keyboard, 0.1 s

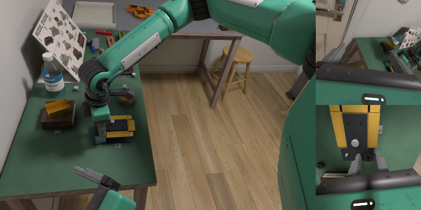R -126 589 493, 0 100 0, 34 0 -94, 35. L -119 395 158, -77 40 50, 38 -35 86, 110. Base. Camera 1379, 7 69 72, 99 -10 0

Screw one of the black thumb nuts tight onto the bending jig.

R> q1
